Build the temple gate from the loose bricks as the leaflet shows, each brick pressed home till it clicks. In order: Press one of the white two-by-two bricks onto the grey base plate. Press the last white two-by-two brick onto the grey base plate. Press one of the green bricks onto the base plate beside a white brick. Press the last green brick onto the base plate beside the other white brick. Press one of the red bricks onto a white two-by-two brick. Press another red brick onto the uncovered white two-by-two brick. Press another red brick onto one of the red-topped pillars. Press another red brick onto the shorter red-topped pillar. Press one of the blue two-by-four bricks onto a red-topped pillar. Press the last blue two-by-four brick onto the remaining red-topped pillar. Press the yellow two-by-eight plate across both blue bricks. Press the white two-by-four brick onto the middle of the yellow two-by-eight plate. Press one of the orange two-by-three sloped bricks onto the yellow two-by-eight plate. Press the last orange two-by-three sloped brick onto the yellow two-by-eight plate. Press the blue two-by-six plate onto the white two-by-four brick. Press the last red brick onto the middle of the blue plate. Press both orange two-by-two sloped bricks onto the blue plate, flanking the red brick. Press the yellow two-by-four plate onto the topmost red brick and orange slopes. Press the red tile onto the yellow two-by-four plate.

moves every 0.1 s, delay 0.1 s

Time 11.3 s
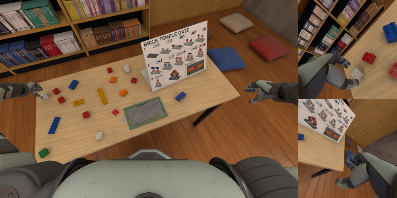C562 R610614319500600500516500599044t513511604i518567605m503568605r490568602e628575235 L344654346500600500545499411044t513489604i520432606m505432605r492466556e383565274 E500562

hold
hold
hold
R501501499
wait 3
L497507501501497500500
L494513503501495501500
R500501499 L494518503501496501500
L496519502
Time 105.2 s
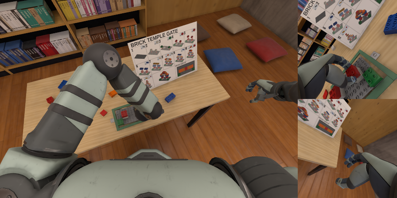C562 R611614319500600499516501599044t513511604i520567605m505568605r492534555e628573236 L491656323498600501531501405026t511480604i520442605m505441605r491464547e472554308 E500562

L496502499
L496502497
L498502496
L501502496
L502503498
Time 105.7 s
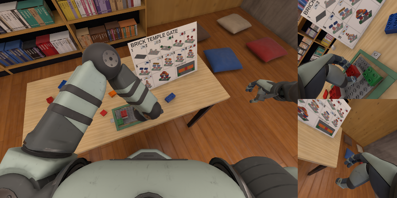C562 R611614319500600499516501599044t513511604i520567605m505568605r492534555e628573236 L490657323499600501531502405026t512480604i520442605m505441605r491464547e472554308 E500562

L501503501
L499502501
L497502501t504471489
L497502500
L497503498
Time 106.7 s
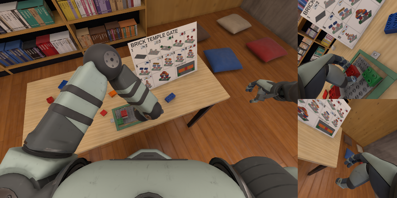C561 R611614319500600499516501599044t513511604i520567605m505568605r492534555e628573236 L491657323498600501531502405026t512480604i520442605m505441605r491464547e472555308 E500562

L499509498
L499510498
L499510498
L499510498
hold
L499508498
L499506498
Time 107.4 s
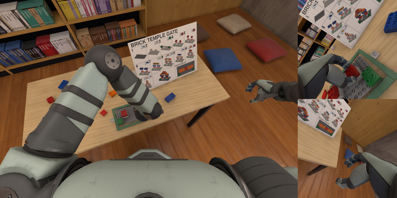C561 R611614320500600499516501599044t513511604i520567605m505568605r492534555e628573236 L491658323498600501531502405026t512480604i520442605m505442604r491464547e472556309 E500562

L499505498
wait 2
L499504498t502478493i499511497m500510497
L499503498t501492498i500504499m500504499
L499502498t500501500i500499500m499500500
Lm500499500
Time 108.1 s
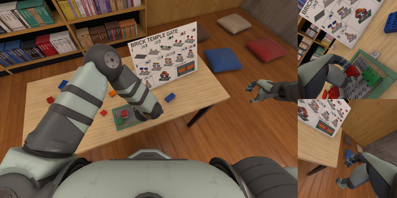C562 R611614319500600499516501599044t513511604i520567605m505568605r492534555e628573236 L491658323498600501531501405027t512481604i520442605m505441605r491464547e472555308 E500562

Lt500501500i500499500
L499499499m500499500
L497491500t500502500i500497500m500498500
L492483503t500507500i500494500m500493500r500501502
L477483509500499500500t500508500i500493500m500492500r501502505
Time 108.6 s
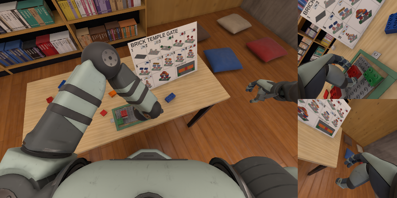C562 R611614319500600499516501599044t513511604i520567605m505568605r492534555e628573236 L490655323498600500531501405032t512483604i520439605m505439605r491464547e472553308 E500562

L463488515500497500500t500505500m500495500r501502506
L455495519500495500500e458488506
L453499520500494500500r500500504e454494505
L452501520500493499500
L452502520500493499500
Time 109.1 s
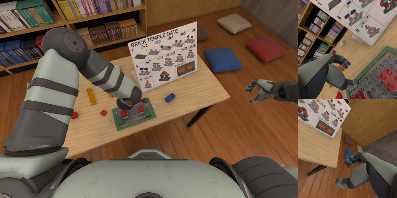C562 R611614319500600499516501599044t513511604i520567605m505568605r492534555e628573236 L470651332498600500538501408045t512490604i520433605m505432605r492466554e454546310 E500562

L452502521500493500500
L452502521500492500500
L452502520500492500500
L452502520500493500500
L452502521500493500500
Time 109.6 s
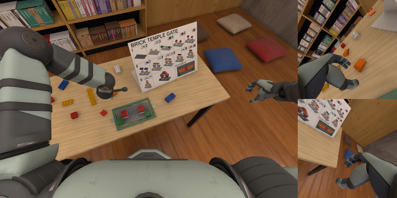C562 R611614319500600499516501599044t513511604i520567605m505568605r492534555e628573236 L444651344499600500551500414045t512490604i520433605m505432605r492466555e432544308 E500562

L453502521500492499500
L453501520500492499500
L452501520500493500500
L452502520501493500500
L453502520501492500500
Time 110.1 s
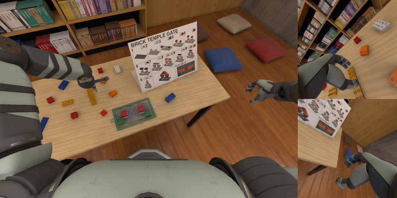C562 R611614319500600499516501599044t513511604i520567605m505568605r492534555e628573236 L419652356500600499562500422045t512490604i520433605m505432605r492466555e419545304 E500562

L453502521500492500500
L452502521500493500500
L452502521500493500500
L453501520501493500500
L455501519501493500500
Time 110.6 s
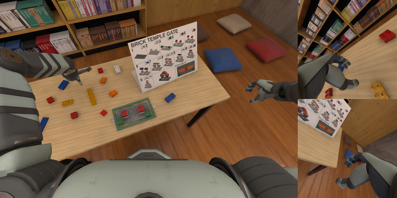C562 R611614319500600499516501599044t513511604i520567605m505568605r492534555e628573236 L393652368500600499573499431045t512490604i520433605m505432605r492466555e413552303 E500562

L458501518501494500500
L467501515
L477500510
L488500505
hold
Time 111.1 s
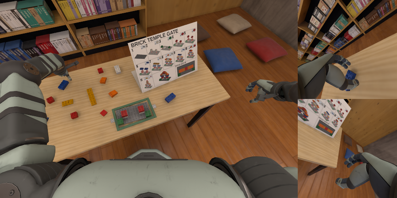C562 R611614319500600499516501599044t513511604i520567605m505568605r492534555e628573236 L376653376500600500577499436045t512490604i520433605m505432605r492466555e413564304 E500562

hold
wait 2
B500501499
B497504492
B491510478
B485518462
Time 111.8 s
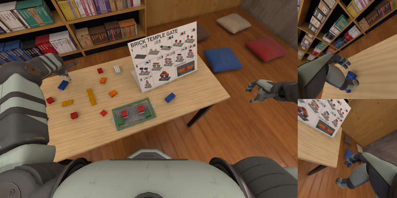C562 R611614319500600499516501599044t513511604i520567605m505568605r492534555e628573235 L375653375500600500577500436045t512490604i520433605m505432605r492466555e413565304 E500562

B480526449
B477531439
B475534432
B474536429
B475535430
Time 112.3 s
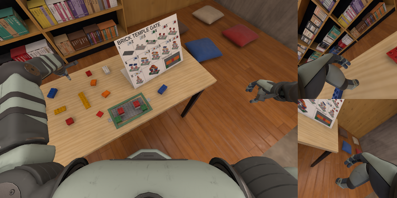C562 R611614319500600499516501599044t513511604i520567605m505568605r492534555e628573236 L375653376500600500577500436045t512490604i520433605m505432605r492466555e413565304 E500562

B477532435
B480527444
B484521457
B489514472
B495506487
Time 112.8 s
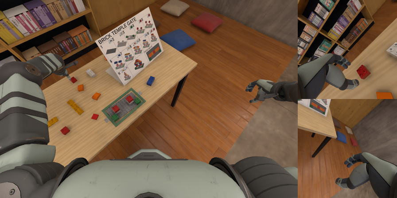C561 R611614319500600499516501599044t513511604i520567605m505568605r492534555e628573236 L376653376500600500577500436045t512490604i520433605m505432605r492466555e414565305 E500562

hold
hold
hold
hold
hold
